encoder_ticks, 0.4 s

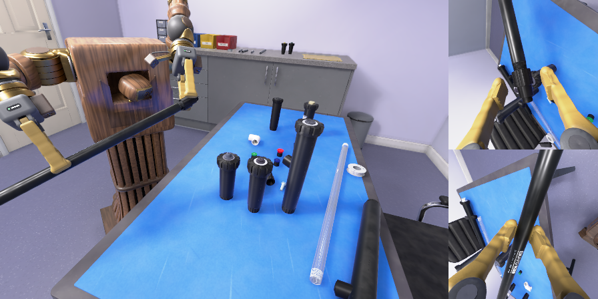R joints 80 53 119 105 78 78 132, 554 -225 178, 50 30 -81, -85 -4 -53, 20. L joints 168 -5 21 119 -56 -2 159, 499 59 248, 68 -25 -69, -70 5 -71, 52. Torso joints 244. Camera 999 -163 418, -71 49 -50, 54 84 4
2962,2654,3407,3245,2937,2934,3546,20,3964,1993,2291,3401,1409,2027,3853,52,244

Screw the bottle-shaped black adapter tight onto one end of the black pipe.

2963,2653,3407,3244,2937,2935,3546,0,3899,2210,2428,3377,1444,1884,3761,52,243
